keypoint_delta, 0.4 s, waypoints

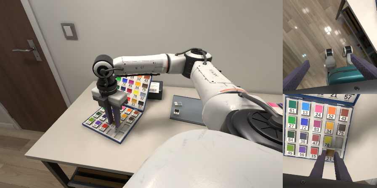R -116 417 379, 1 100 0, 88 -1 -47, 25. L -236 159 -45, 0 100 0, 57 0 82, 128. Base. Head -55 35. Camera 477, 0 57 82, 100 0 0

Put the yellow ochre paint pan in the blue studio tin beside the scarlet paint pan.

R483510494502500498494500502 L501501501500500499500500499 B500500500 E500500
